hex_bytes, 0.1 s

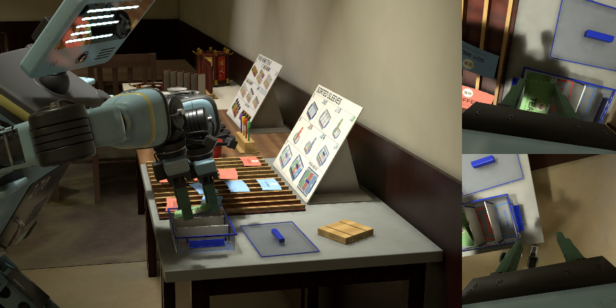R -100 490 1461, 19 98 2, 21 -2 -98, 68. L -49 561 1714, 20 98 1, 19 -3 -98, 57. Base. Camera 625, 0 25 97, 100 0 0

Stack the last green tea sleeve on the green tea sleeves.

80080080080080080061380080080080080080062D800800800
